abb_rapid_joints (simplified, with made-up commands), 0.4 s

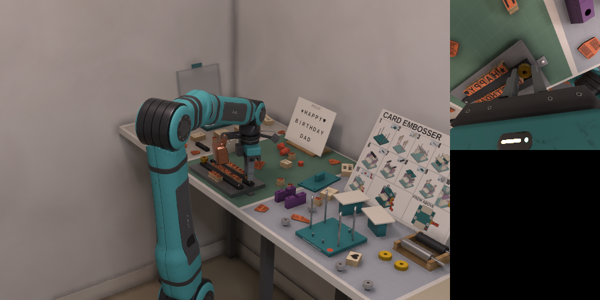R joints -8 -13 124 0 69 -130, 491 58 852, 0 0 -100, -67 -74 1, 25. Camera -1311 -1061 1904, 75 51 -41, 56 -83 0
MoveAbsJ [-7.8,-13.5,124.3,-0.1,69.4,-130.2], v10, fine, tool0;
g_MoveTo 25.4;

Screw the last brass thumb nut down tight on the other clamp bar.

MoveAbsJ [-7.7,-13.4,124.1,0.2,69.2,-73.1], v10, fine, tool0;
g_MoveTo 0.0;
